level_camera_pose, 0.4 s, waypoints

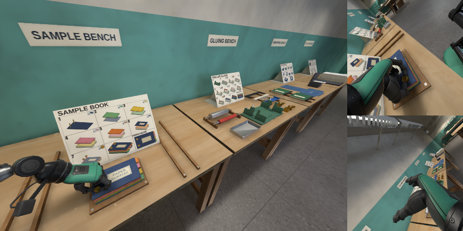R 302 -122 93, -52 -8 85, 84 -20 50, 96, tips 15 -12 123, 21 106 124, 4 106 125, -13 107 122, -28 104 102. L -277 471 224, 1 100 1, -90 1 -44, 5, tips 12 -33 107, 24 -60 109, 6 -45 69, -10 -41 62, -21 -40 56. Base. Camera 1337, 1 53 85, 100 -1 0
R575470273448492585584480550096t500500500i500500500m500500500r500500500l500500500 L431618306501600501410501456005t500500500i500500500m500500500r500500500l500500500 B500500500

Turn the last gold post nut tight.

L431618306501600501410501456001t494500499i505501499m500500499r500500499l500500499
